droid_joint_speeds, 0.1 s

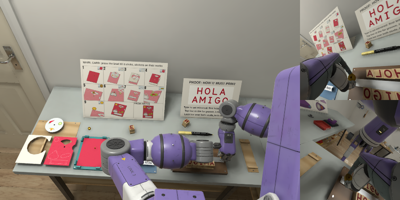R joints 96 21 -89 73 105 -103 -126, 432 -81 65, 1 0 -100, -100 0 -1, 11, tips 15 29 124, 16 63 126, 7 45 63, -10 43 56. L joints 84 36 -88 123 29 -106 114, 435 109 66, 1 -1 -100, -84 -54 0, 10, tips 15 -29 124, 16 -63 125, 7 -45 62, -10 -43 55. Torso joints 458. Base. Camera -17 260 894, 67 -1 -74, 4 -100 5

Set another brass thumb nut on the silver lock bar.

[-0.01, -0.02, 0.00, -0.01, -0.01, 0.01, 0.01, 1.00, 0.000, 0.000, 0.000, 0.000, 0.000, 0.000, 0.000, 0.000, 0.000, 0.000, 0.000, 0.000, -0.02, 0.00, 0.00, -0.02, 0.00, -0.01, 0.02, 1.00, 0.000, 0.000, 0.000, 0.000, 0.000, 0.000, 0.000, 0.000, 0.000, 0.000, 0.000, 0.000, 0.000, 0.000, 0.000, 0.00]
